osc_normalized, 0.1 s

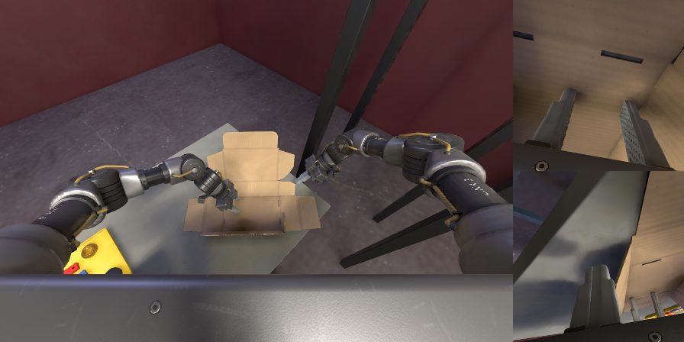R 552 -186 47, -13 61 -78, -99 -10 9, 0. L 453 84 17, 0 -38 -92, 100 1 0, 45. Base. Head 0 56. Camera 117 -1 765, 56 0 -83, 0 -100 0

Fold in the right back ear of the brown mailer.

[-0.035, 0.023, -0.015, 0.000, 0.000, 0.000, 1.00, 0.000, 0.000, 0.000, 0.000, 0.000, 0.000, 0.18, 0.000, 0.000, 0.000, 0.000, 0.000]
